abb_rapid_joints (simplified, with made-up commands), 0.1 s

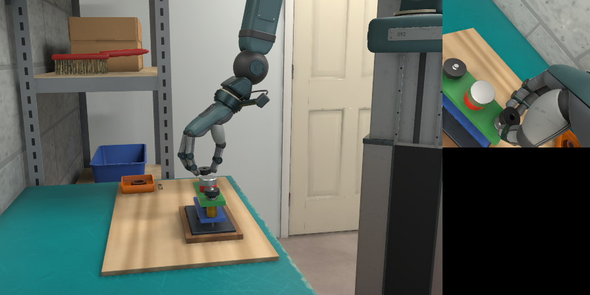R joints 44 62 106 -24 0, 458 -363 116, -1 1 -100, 72 -69 -2, 23, tips 16 28 124, 24 66 125, 6 66 125. Torso joints 855. Base. Camera 1235 104 350, -86 -47 -21, -48 88 -1
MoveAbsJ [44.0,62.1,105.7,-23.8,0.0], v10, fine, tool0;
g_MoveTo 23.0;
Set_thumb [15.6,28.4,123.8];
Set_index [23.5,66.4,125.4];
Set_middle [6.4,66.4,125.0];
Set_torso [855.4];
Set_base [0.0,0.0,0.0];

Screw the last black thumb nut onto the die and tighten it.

MoveAbsJ [44.1,62.2,105.6,-23.8,-0.1], v10, fine, tool0;
g_MoveTo 8.0;
Set_thumb [16.5,39.3,120.9];
Set_index [22.8,60.6,123.6];
Set_middle [6.3,61.0,123.3];
